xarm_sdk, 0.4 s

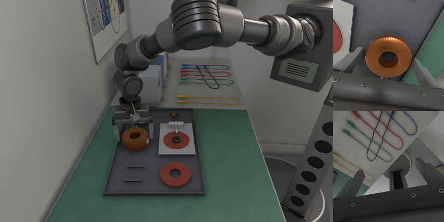R 457 -4 274, 0 0 -100, 0 -100 0, 110. L 378 667 41, 0 0 -100, 67 75 0, 104. Base. Camera -141 1035 565, 58 -59 -56, -73 -69 -3
right.set_servo_cartesian([457.0, -4.1, 273.9, 180.0, 0.0, 0.0])
right.set_gripper_position(850)
left.set_servo_cartesian([377.8, 666.8, 40.5, -179.9, -0.1, 138.3])
left.set_gripper_position(807)
base.move(0.0, 0.0, 0.0)

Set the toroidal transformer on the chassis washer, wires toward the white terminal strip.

right.set_servo_cartesian([456.8, -4.4, 274.0, 180.0, 0.0, 0.0])
left.set_servo_cartesian([377.8, 667.1, 31.2, -180.0, 0.0, 138.3])
